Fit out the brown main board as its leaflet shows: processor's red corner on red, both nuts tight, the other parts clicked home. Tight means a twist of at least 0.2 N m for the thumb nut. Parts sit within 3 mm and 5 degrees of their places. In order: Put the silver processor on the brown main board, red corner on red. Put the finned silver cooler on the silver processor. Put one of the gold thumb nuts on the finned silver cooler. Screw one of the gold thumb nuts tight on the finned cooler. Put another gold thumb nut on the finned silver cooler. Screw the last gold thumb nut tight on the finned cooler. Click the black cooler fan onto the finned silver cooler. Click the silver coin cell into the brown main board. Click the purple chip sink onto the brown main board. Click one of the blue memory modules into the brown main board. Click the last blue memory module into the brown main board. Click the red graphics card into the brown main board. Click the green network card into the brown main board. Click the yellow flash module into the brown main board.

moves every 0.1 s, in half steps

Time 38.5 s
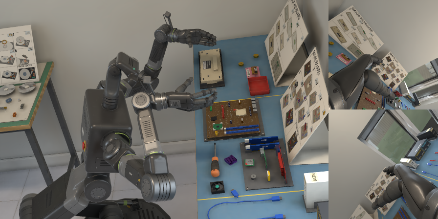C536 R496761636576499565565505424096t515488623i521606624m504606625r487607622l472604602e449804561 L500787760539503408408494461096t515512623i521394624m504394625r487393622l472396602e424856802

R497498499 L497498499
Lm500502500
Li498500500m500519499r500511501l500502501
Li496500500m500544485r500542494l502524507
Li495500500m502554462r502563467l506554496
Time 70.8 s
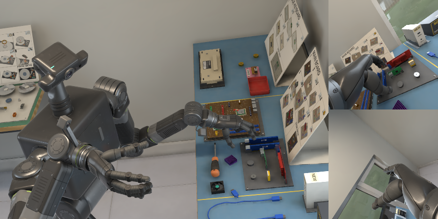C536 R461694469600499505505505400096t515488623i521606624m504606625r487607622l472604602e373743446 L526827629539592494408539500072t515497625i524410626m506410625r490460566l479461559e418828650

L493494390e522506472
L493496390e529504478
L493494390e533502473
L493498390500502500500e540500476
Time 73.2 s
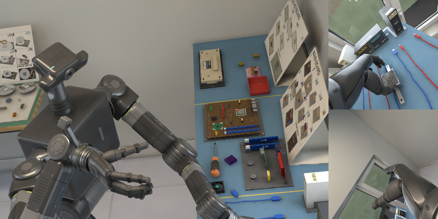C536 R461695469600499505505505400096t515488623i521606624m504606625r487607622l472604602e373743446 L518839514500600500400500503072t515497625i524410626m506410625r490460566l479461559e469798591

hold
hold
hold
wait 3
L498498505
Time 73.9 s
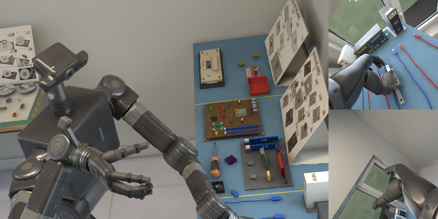C536 R461695469600499505505505400096t515488623i521606624m504606625r487607622l472604602e373743446 L518839514500600500400500503072t515497625i524410626m506410625r490460566l479461559e470798591

L499498507
hold
hold
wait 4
L495508503
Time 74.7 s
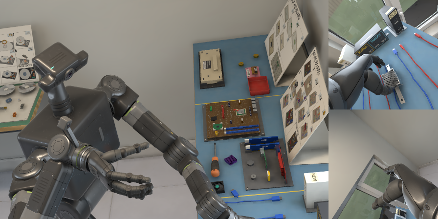C536 R461695469600499505505505400096t515488623i521606624m504606625r487607622l472604602e373743446 L518839515500600500400500503072t515497625i524410626m506410625r490460566l479461559e470798592

L490520503498502501500e503502505
L490536503e507500508
L496542505e507498505
L497538504e504498503
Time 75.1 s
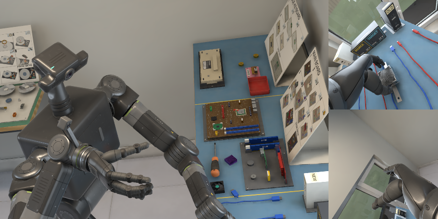C536 R461695469600499505505505400096t515488623i521606624m504606625r487607622l472604602e373743446 L517846515500600500400500504072t515497625i524410626m506410625r490460566l479461559e471799593

L497528504t500499500i500502500m500503500e504498498
L498514501t500493500i500508500m500508500
L499506503t500490500i500511500m500512500
Lt500490500i500511500m500511500
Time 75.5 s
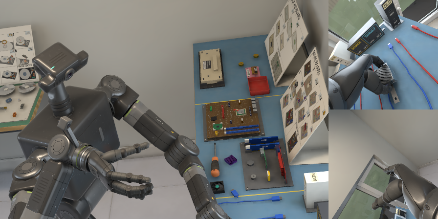C536 R461695469600499505505505400096t515488623i521606624m504606625r487607622l472604602e373743446 L517850515500600500400500504059t515491625i524417626m506418625r490460566l479461559e471799593

Lt500491500i500505500m501500500
Lt500498500i500501500m500501500
Lt500490499i500504500m500505499r500500498l500500498
Lt501483498i499509499m500510498r500500497l501500497
Lt501481497i499510498m500511497r500500497
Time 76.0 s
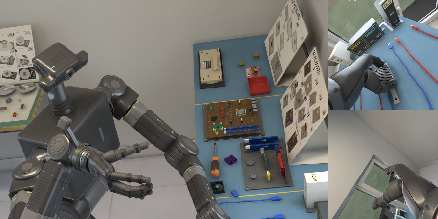C536 R461695469600499505505505400096t515488623i521606624m504606625r487607622l472604602e373743446 L517850515500600499400500504054t515488625i524420626m506420625r490460564l479461557e471799593

Lt501479497i499512498m500512497r500500497l501499497
Lr500500497
Lr500500497l500500498
Lr500500497l500500498
hold
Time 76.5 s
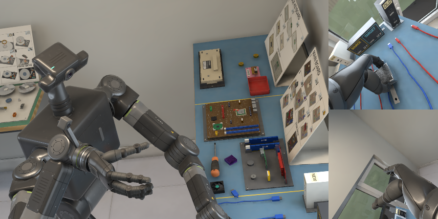C536 R461695469600499505505505400096t515488623i521606624m504606625r487607622l472604602e373743446 L517850515500600499400500504053t515488625i524421625m507420625r490460559l479460554e471799593

Lr500499497l500499498
L499494503
L499484503
L499472503500502500500r499499499l500499499
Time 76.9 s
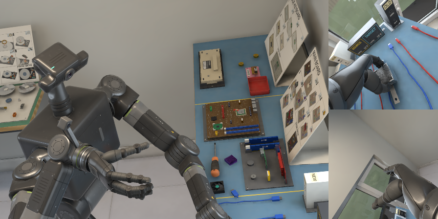C536 R461695469600499505505505400096t515488623i521606624m504606625r487607622l472604602e373743446 L517849515500600499400500504053t515488625i524421625m507421625r490459557l479459552e471799594

L499458510500508500500
L499448519500516500500
L501448531500524500500r500498499
L499456539500532500500
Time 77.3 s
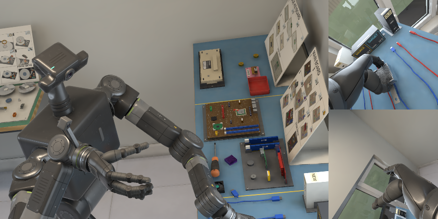C536 R461695469600499505505505400096t515488623i521606624m504606625r487607622l472604602e373743446 L516841518500600499401500514053t515488625i524421625m507421625r490458556l478459551e475798600

L498464551500536500500
L498468560500538500500e529496587
L498474567500536500500e525492593
L499478573498536501500
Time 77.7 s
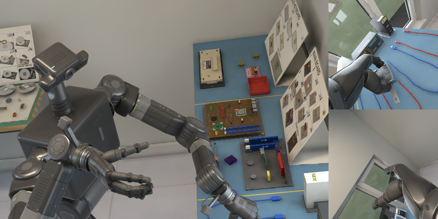C536 R461695469600499505505505400096t515488623i521606624m504606625r487607622l472604602e373743446 L516834531500600500409500542053t515488625i524421625m507421625r490457556l478459551e481798617

L497482579499538503500
L497486583501538502500
L496490582500536500500
L497494583500536500500
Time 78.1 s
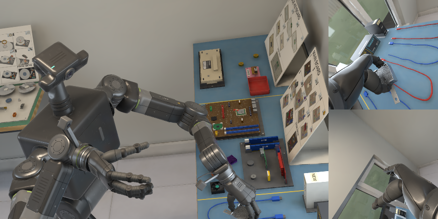C536 R461695469600499505505505400096t515488623i521606624m504606625r487607622l472604602e373743446 L516832548500600500424500565053t515488625i524421625m507421625r490457556l478459551e482795638

L499496582500538500500
L499498578498538501500t502478497m499511498
L499500573498536501500
L498500567501536502500
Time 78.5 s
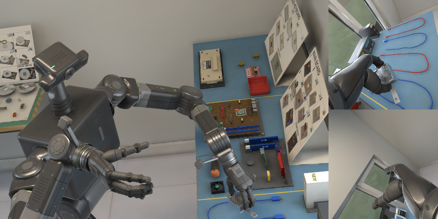C536 R461695469600499505505505400096t515488623i521606624m504606625r487607622l472604602e373743446 L516832563500600499444501583053t516488625i524421625m506421625r490457556l478459551e480790657

L497502561501536502500
L498502551500534500500
L499502539500530500500
L499500528500524500500
